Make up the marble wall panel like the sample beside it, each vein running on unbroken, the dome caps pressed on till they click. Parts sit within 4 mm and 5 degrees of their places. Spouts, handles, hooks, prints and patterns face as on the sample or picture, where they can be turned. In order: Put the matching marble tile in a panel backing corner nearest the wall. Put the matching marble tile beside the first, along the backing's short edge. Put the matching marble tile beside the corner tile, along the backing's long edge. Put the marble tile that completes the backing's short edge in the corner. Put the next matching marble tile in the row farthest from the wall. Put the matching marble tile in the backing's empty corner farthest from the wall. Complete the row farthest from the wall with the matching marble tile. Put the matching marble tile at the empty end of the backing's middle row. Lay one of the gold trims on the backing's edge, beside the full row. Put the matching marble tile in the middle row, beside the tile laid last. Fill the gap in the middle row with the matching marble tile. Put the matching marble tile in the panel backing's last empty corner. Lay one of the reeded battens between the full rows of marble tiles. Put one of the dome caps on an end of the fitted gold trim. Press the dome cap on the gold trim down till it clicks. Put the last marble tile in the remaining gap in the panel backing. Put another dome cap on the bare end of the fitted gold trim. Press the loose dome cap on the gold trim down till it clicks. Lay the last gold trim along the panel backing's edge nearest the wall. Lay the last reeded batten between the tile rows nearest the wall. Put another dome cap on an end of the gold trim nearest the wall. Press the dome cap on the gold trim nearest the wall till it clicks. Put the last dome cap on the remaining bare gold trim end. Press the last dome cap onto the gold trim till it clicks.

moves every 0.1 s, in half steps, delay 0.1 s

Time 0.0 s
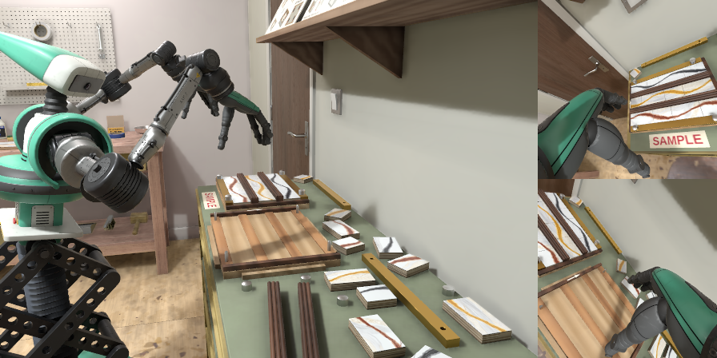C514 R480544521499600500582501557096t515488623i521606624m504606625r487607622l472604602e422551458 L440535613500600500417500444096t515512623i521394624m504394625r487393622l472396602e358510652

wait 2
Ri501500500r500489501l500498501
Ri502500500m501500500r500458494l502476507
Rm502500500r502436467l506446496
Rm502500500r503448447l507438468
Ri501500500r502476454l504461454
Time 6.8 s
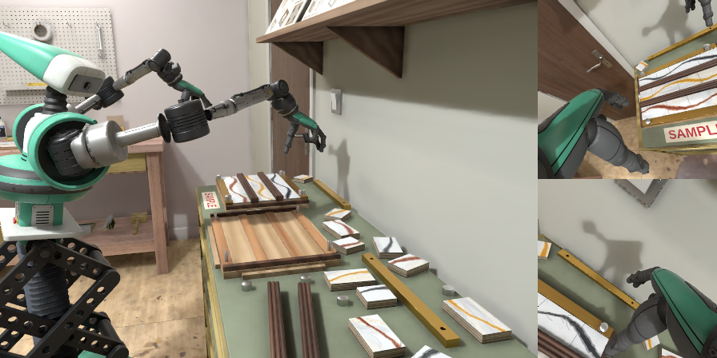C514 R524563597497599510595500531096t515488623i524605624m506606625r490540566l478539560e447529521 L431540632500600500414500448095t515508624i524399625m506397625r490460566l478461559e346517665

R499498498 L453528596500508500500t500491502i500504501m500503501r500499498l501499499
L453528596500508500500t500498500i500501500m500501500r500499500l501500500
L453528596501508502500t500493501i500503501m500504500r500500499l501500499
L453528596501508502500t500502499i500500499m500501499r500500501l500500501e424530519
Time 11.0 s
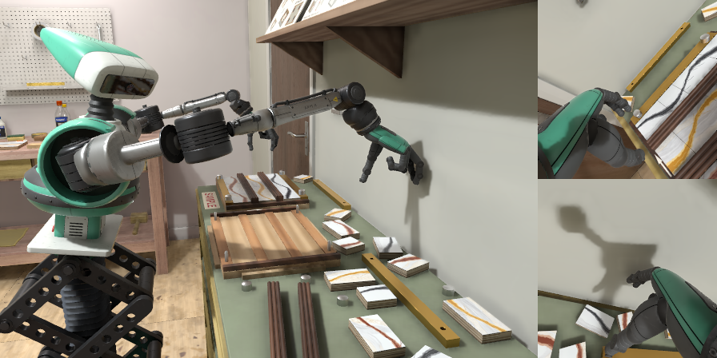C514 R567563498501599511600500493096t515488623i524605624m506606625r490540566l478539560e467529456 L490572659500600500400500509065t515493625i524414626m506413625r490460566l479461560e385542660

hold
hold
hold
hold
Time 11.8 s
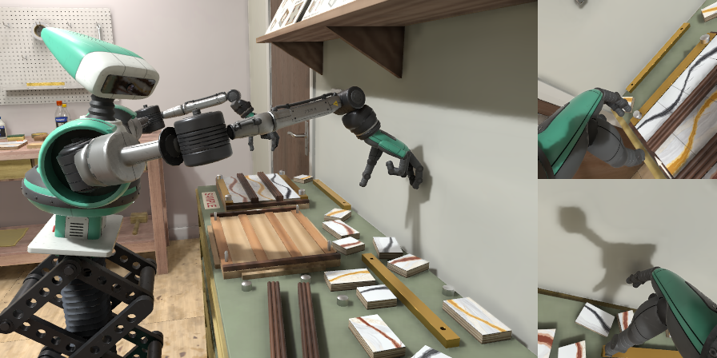C514 R566565497501599511600500493096t515489623i524603625m506606625r490540566l479539560e466530454 L490572659500600500400500509065t515493625i524414626m506413625r490460566l479461560e385543659

R487534500m500495500r500500501
R489534499t500505500i500497499m500495500
R492536500498498501500i500498500m500495500
R496536499i500495500m500495500
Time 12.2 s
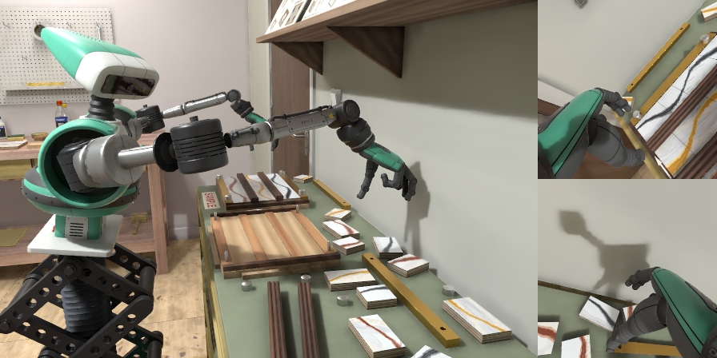C514 R564573497501599511600500493089t515495624i524597625m506600625r490540566l479539560e465532449 L490572659500600500400500509065t515493625i524414626m506413625r490460566l479461560e385543659

R498534501i500496500m500495500
R503534501t500499500i500497500m500497500r500500499
R509534503t500514502i500491501m500491500r500500498l500500498
R516536505t500505500i500495500m500496500r500500499l499500500e510510518
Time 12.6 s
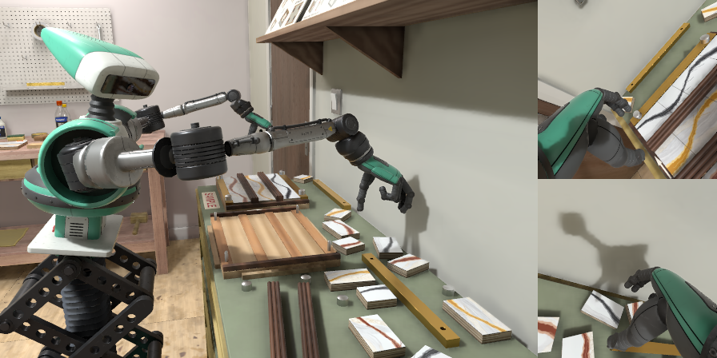C514 R563580497500600510600500494082t515496624i523593625m506594625r490540566l479539560e465535448 L490572659500600500400500509065t515493625i524414626m506413625r490460566l479461560e385543659

R521542506t500507499m500495500r500500501l500500501e514512525
R521548506t500495499m500498500r500500501l500500501
R514550506500498500500t500510500i500492500m500490499r500500499l501500498
R509546501t500501499i500499500m500499500r499500500l501500500
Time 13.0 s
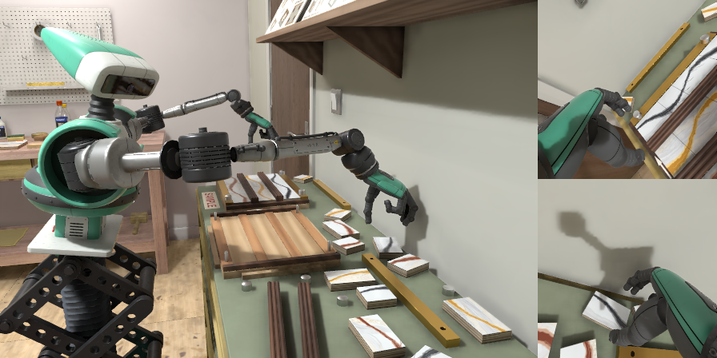C514 R567589498500600510600501494069t515504625i524587625m506588625r490540566l479539560e468538453 L490572659500600500400500509065t515493625i524414626m506413625r490460566l479461560e385542659

R503528501500500500500t500501499r500500501
Rt500497499i500503500m500503500r500500501l500500501
Rt500499500i500502500m500501500
R499498498t500501500
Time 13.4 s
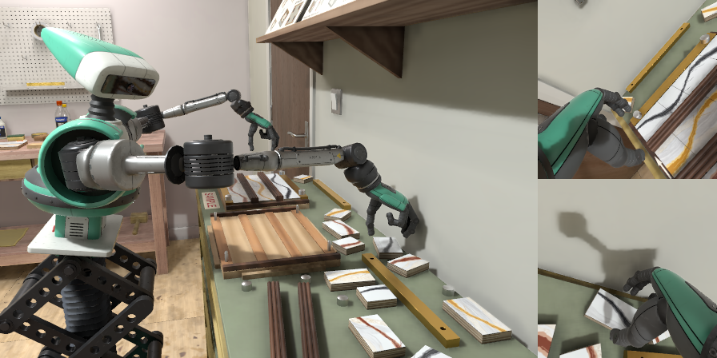C514 R568596499500599510600501494066t515506624i524586625m506587625r490540566l479539560e469541454 L490572659500600500400500509065t515493625i524414626m506413625r490460566l479461560e385542659

R499502498
R501516496
R501532496t500503500i500497500m500498500
R501538496t500505500i500498500
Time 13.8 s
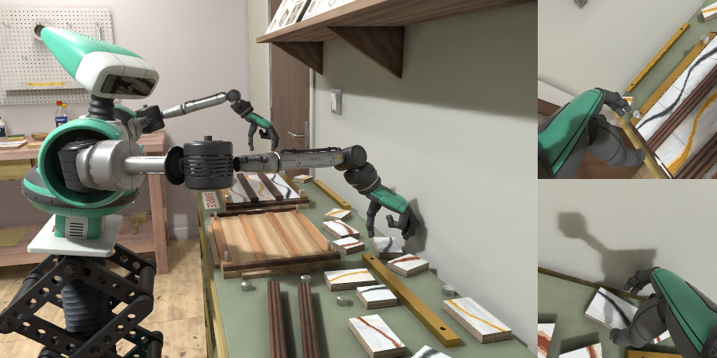C514 R568598498500600510600501494065t515506624i524587625m506586625r490540566l479539560e469542454 L490572659500600500400500509065t515493625i524414626m506413625r490460566l479461560e385542659

R499536498t500503500
R499524498t500505500i500495500m500495500
R500512500t500505500
Ri500495500m500495500
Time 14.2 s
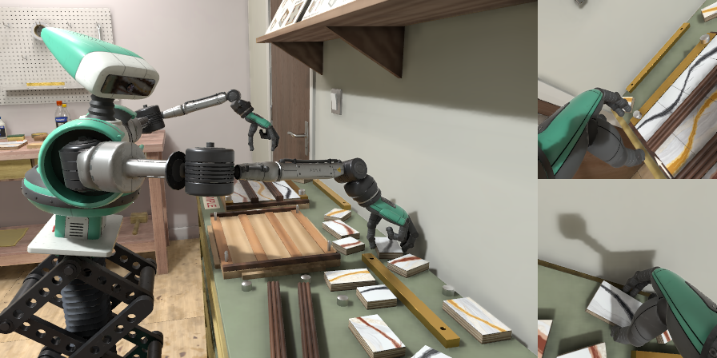C514 R568604498500599510600501494056t515511624i524582625m506583625r490540566l479539560e469545454 L490572659500600500400500509065t515493625i524414626m506413625r490460566l479461560e385542659

Rt500504500i500499500m500499500
Rt500512499i500495500m500495499r500500498l500501498
R498496501t501520497i499491499m500492498r500500497l501500497
R498480501t501521497i499490499m500491498l501500497
R498458501i499489499m500489498r500500497l501501497e499476498
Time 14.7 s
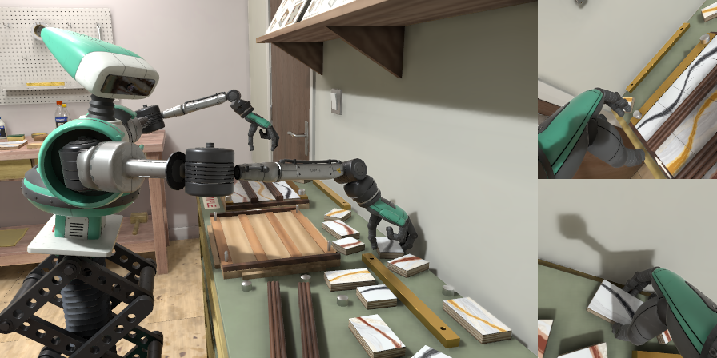C514 R568604498500600510600501494050t515515624i524580626m506580625r490540564l479539557e469545454 L490572659500600500400500509065t515493625i524414626m506413625r490460566l479461560e385542659

R493434504499500498500t501516498i499490499m500490499r500500497l501500498
R483422514499498498500t501513498i500492499m500492499l500500498
R461430531501496497500t501511499i500494499m500494499r500500497l500500498
R442448549502492499500t501509499i500495499m500495499l500500498
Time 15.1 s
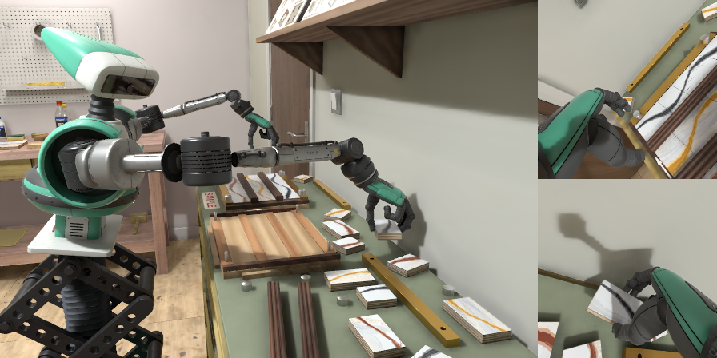C514 R566591500501600510600499495050t515514624i524580625m506580626r490540561l479539555e468540452 L490572659500600500400500509065t515493625i524414626m506413625r490460566l479461560e385542659

R429472560502490499500t501508499i500496500m500496499r500501497l500501498
R423488568501488497500t500507499e486484475
R420498571501488497500l500501499e488484481
R418500572503488497500t500508499r499502499
